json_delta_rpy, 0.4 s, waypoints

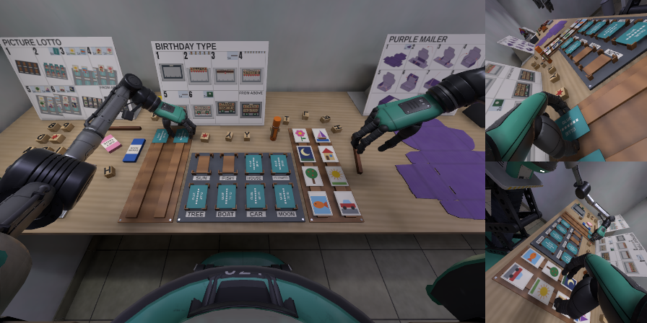R 397 -333 169, 1 0 -100, 0 100 0, 44, tips 15 17 124, 24 76 125, 6 77 125, -10 40 67, -21 39 59. L 585 243 22, 1 0 -100, -1 100 0, 53, tips 15 -11 125, 24 -79 126, 7 -79 125, -10 -40 65, -21 -39 59. Base. Head 0 48. Camera 127 0 493, 57 0 -82, 0 -100 0

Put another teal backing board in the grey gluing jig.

{"right": {"thumb": {"thumb_x": 0.0, "thumb_y": 0.6, "thumb_z": 0.5}, "index": {"index_x": 0.0, "index_y": 0.1, "index_z": -0.2}, "middle": {"middle_x": 0.0, "middle_y": 0.0, "middle_z": -0.3}, "ring": {"ring_x": -0.1, "ring_y": 0.8, "ring_z": -0.6}, "little": {"little_x": 0.3, "little_y": 0.0, "little_z": 0.0}}, "left": {"position": {"x": -14.6, "y": -20.0, "z": 31.1}, "grip": 0.39, "thumb": {"thumb_x": 0.1, "thumb_y": -7.3, "thumb_z": -0.1}, "index": {"index_x": -0.6, "index_y": 2.2, "index_z": -0.1}, "middle": {"middle_x": 0.0, "middle_y": 2.9, "middle_z": -1.0}, "ring": {"ring_x": 0.1, "ring_y": 0.2, "ring_z": -4.1}, "little": {"little_x": 0.3, "little_y": 0.0, "little_z": -4.1}}, "base": {"forward": -0.1, "left": 0.0, "turn_left": 0.0}, "head": {"pan": 0.0, "tilt": -0.1}}
